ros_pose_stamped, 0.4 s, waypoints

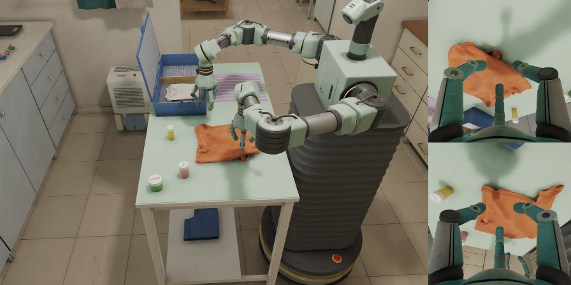R 559 -153 986, 0 7 -100, -99 17 1, 56, tips 0 -36 147, 31 18 147, -31 18 147. L 420 72 955, 0 -5 -100, 20 98 -5, 53, tips 0 34 147, 30 -17 147, -30 -17 147. Base. Camera 573 1094 1855, -3 -75 -66, -100 4 -1
right_pose: {position: {x: 0.5592, y: -0.1534, z: 0.9856}, orientation: {x: -0.646, y: 0.763, z: 0.028, w: 0.023}}
right_gripper: {position: 0.0555}
right_thumb: {thumb_x: 0.0000, thumb_y: -0.0359, thumb_z: 0.1470}
right_index: {index_x: 0.0312, index_y: 0.0180, index_z: 0.1468}
right_middle: {middle_x: -0.0305, middle_y: 0.0179, middle_z: 0.1466}
left_pose: {position: {x: 0.4199, y: 0.0720, z: 0.9553}, orientation: {x: 0.100, y: 0.995, z: -0.026, w: 0.002}}
left_gripper: {position: 0.0525}
left_thumb: {thumb_x: 0.0000, thumb_y: 0.0342, thumb_z: 0.1471}
left_index: {index_x: 0.0298, index_y: -0.0169, index_z: 0.1470}
left_middle: {middle_x: -0.0298, middle_y: -0.0172, middle_z: 0.1469}
base: {forward: 0.0000, left: 0.0000, turn_left: 0.000}

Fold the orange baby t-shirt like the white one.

right_pose: {position: {x: 0.5789, y: -0.1458, z: 0.9728}, orientation: {x: -0.692, y: 0.721, z: 0.023, w: 0.022}}
right_gripper: {position: 0.0559}
right_thumb: {thumb_x: 0.0000, thumb_y: -0.0362, thumb_z: 0.1470}
right_index: {index_x: 0.0317, index_y: 0.0185, index_z: 0.1469}
right_middle: {middle_x: -0.0311, middle_y: 0.0187, middle_z: 0.1465}
left_pose: {position: {x: 0.5006, y: 0.0650, z: 0.9495}, orientation: {x: 0.329, y: 0.944, z: -0.026, w: 0.008}}
left_gripper: {position: 0.0560}
left_thumb: {thumb_x: 0.0000, thumb_y: 0.0355, thumb_z: 0.1470}
left_index: {index_x: 0.0316, index_y: -0.0176, index_z: 0.1469}
left_middle: {middle_x: -0.0316, middle_y: -0.0184, middle_z: 0.1468}
base: {forward: -0.0002, left: -0.0002, turn_left: 0.000}
